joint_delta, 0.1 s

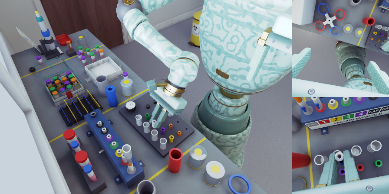R joints 90 12 -104 103 76 -98 131, 504 -7 105, 54 -3 -84, -4 -100 1, 14. L joints 142 47 -110 99 164 -124 92, 444 258 410, 0 0 -100, 0 -100 0, 110. Torso joints 322. Base. Camera 768 296 657, -41 -55 -73, -77 64 -4

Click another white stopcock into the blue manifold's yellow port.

R493496526402490558397486 B500500500
